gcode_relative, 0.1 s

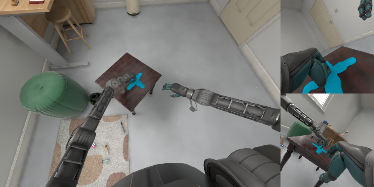R 406 -273 541, 31 28 -91, 71 57 42, 66, tips 15 6 124, 24 87 125, 7 87 125, -10 40 66. L 608 -78 462, 14 -43 -89, -50 75 -44, 0, tips 21 -44 81, 18 -41 121, 6 -44 75, -10 -40 67. Base. Head -15 69. Camera 214 -15 1159, 35 -9 -93, -26 -97 0

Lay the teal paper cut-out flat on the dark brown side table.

T2 G91 G1 X-1.2 Y0.4 Z9.1
